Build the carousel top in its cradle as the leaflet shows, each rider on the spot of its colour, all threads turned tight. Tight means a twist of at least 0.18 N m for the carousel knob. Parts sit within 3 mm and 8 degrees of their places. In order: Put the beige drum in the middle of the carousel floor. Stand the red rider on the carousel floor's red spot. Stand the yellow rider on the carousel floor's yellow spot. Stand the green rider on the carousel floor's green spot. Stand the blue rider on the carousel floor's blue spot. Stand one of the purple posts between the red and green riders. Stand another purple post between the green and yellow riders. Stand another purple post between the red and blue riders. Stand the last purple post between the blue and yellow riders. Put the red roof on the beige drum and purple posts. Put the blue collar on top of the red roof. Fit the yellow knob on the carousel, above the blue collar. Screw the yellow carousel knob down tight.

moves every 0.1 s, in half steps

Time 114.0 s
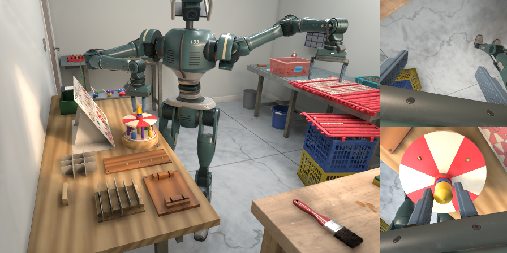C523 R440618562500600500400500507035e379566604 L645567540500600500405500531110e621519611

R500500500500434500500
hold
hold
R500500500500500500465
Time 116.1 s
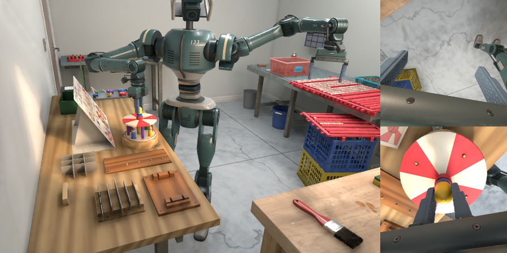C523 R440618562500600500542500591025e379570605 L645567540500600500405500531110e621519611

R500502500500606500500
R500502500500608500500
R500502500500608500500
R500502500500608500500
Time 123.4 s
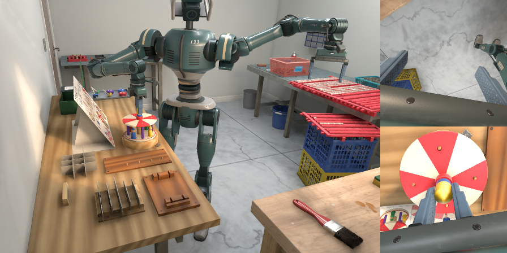C523 R440618562500600500537500407026e381577606 L645567540500600500405500531110e621519611

R502502499500606500500
R502502499500594500510
R502502499500522500500
R502502499500442500500
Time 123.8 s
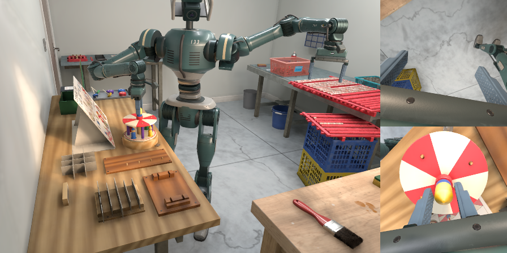C523 R440619562499600500501500400036e382580606 L645567540500600500405500531110e621519611

R500500500500400500500
R498498501500394500500
R498498501500394500500
R500498500500392500500
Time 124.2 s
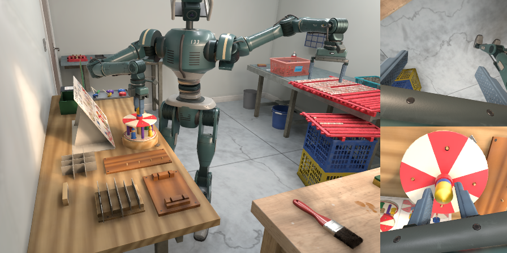C523 R440618562500600500570500428036e381577606 L645567540500600500405500531110e621519611

R502498499500392500500
R500498500500392500500
R500498500500394500500
R500498500500394500500
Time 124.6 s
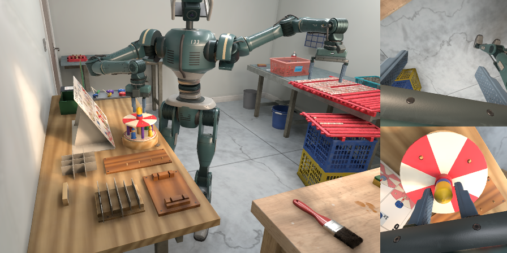C523 R440618562500600499600500497036e380574605 L645567540500600500405500531110e621519611

R500500500500392500500
R500500500502392499500
R500500500502394499500
R500500500500394500500
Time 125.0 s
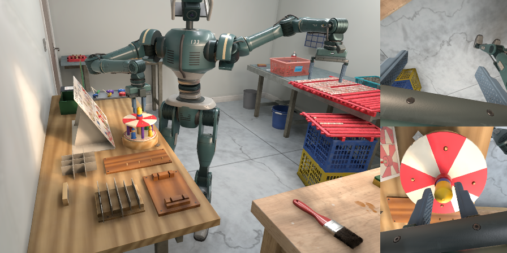C523 R440618562500600500573500568036e380572605 L645567540500600500405500531110e621519611

R500500500500392500500
R500500500500392500500
R500500500499394498500
R500500500499394498500
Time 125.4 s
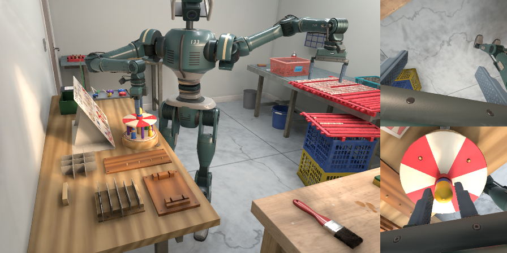C523 R440618562501600500505500600036e379570605 L645567540500600500405500531110e621519611

R500500500500392500500
R500500500500392500500
R500500500500394500500
R500500500500394500500e498484496
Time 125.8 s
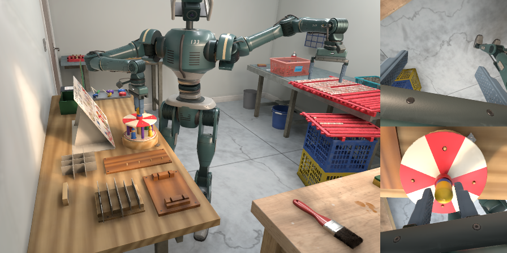C523 R440618562500600500434500575036e379568605 L645567540500600500405500531110e621519611

R500500500500392500500
R500500500500392500500
R500500500500392500500
R500500500500400500500
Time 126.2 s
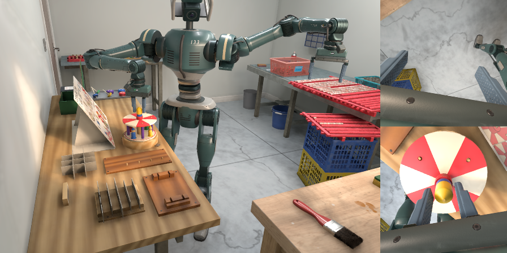C523 R440618562500600500400500507036e379566604 L645567540500600500405500531110e621519611

R498500501500436500500
hold
R500500500
R500500500501500502464
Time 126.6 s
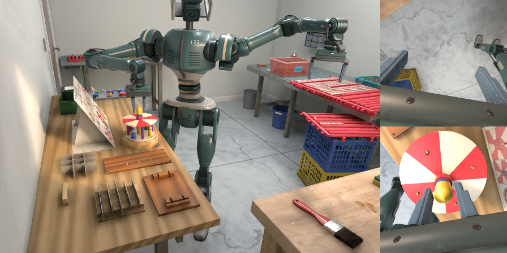C523 R440618562500600500401500488034e379565604 L645567540500600500405500531110e621519611

hold
R500500500500500500500
hold
hold
hold
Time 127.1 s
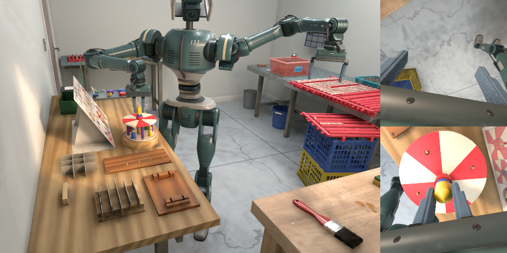C523 R440618562500600500401500488026e379565604 L645567540500600500405500531110e621519611

R500502500500522500500
R500506500500558500500
R500508500500586500500
R500510500500596500500
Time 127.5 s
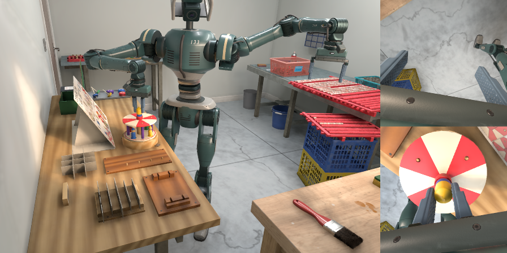C523 R440618562500600500405500531026e379566604 L645567540500600500405500531110e621519611

R500510500500598500500
R500508500500598500500
R500508500500598500500
R500508500500598500500
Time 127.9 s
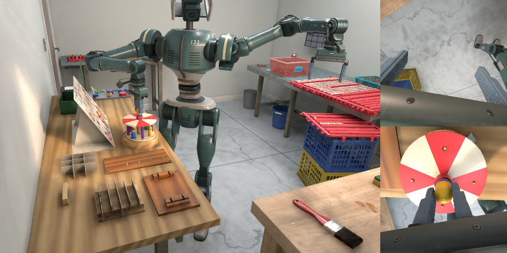C523 R440618562500600500447500585026e379568604 L645567540500600500405500531110e621519611

R500508500500598500500
R500508500500598500500
R500508500500598500500
R500506500500598500500
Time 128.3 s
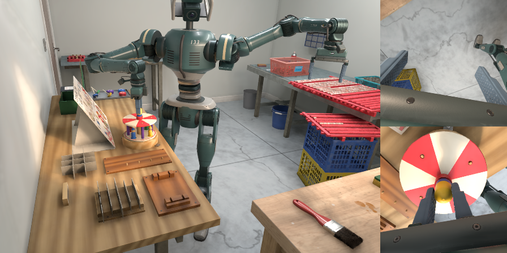C523 R440618562500600500515500599026e379571605 L645567540500600500405500531110e621519611

R500508500500598500500
R500508500500596500500
R500508500500598500500
R500508500500600500500
